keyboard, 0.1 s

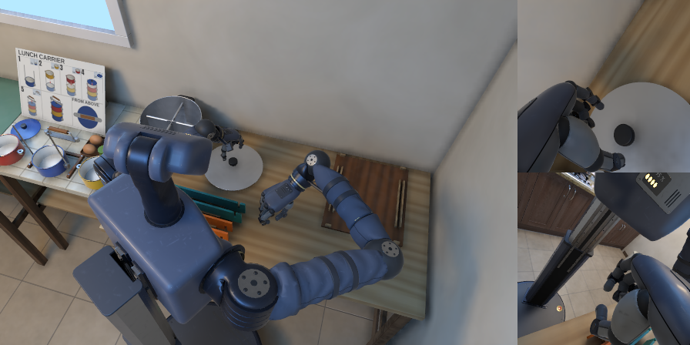R 49 1025 583, -22 97 -13, -82 -26 -51, 10, tips 17 29 107, 17 65 108, 6 43 74, -10 40 66, -21 39 59. L -89 1223 1010, 0 100 0, -71 0 -71, 48, tips 15 -3 125, 15 -89 125, 6 -43 74, -10 -40 66, -21 -39 60. Base. Camera 1325, 1 80 60, 100 -1 0

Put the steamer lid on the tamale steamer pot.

L> f11 x5 thumb 0 -1 0 index 0 3 0
